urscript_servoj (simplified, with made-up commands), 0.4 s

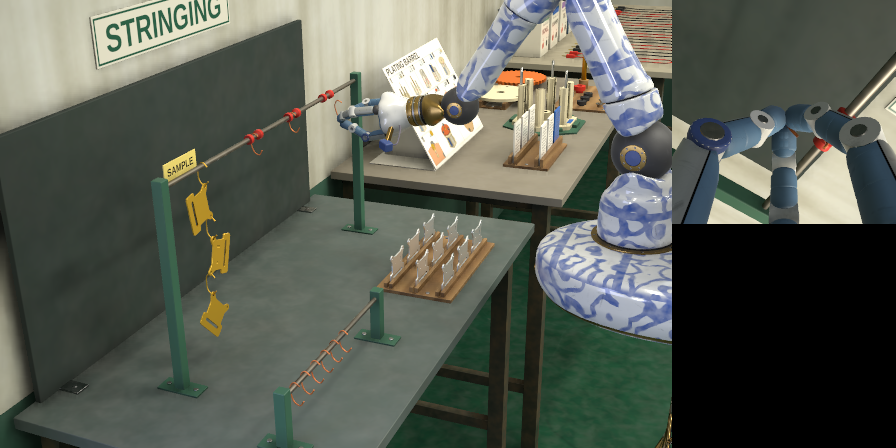R joints 12 21 7 128 -5 -47 0, 658 -32 314, 98 -1 -20, 20 0 98, 0, tips 0 -7 147, 8 5 146, -7 4 146. Torso joints 510. Base. Camera -136 1674 855, 40 -83 -38, -91 -42 -4
servoj([0.2016, 0.3675, 0.1297, 2.2301, -0.0878, -0.8216, 0.0008])
rq_move(255)
set_thumb([0.000, -0.007, 0.147])
set_index([0.008, 0.005, 0.146])
set_middle([-0.007, 0.004, 0.146])
set_torso([0.510])
set_base([0.000, 0.000, 0.0000])

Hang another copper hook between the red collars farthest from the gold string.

servoj([0.1840, 0.4456, 0.1286, 2.0893, -0.0725, -0.7581, -0.0130])
set_thumb([0.000, -0.005, 0.145])
set_index([0.005, 0.004, 0.145])
set_middle([-0.004, 0.003, 0.145])
set_base([0.000, 0.000, -0.0001])
